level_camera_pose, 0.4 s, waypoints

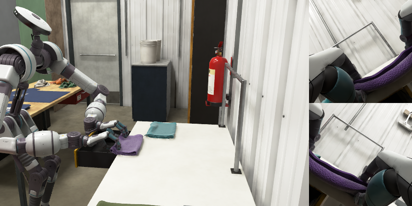R -220 683 1507, 76 64 -4, 64 -77 -3, 5, tips 22 46 152, 31 72 155, 6 71 154. L -199 681 1682, 74 65 -17, -63 76 14, 5, tips 20 -45 153, 27 -71 154, 5 -70 154. Base. Camera 1502, 0 26 97, 100 0 0
R445671627576564496564423497005t500500500i500500500m500500500 L450670671574565483437576514005t500500500i500500500m500500500 B500500500

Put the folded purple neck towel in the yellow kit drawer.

R444666627573568496568426497000t503530487i498478491m501489495 L449665671571568484433573516000t505468486i502523490m502511495
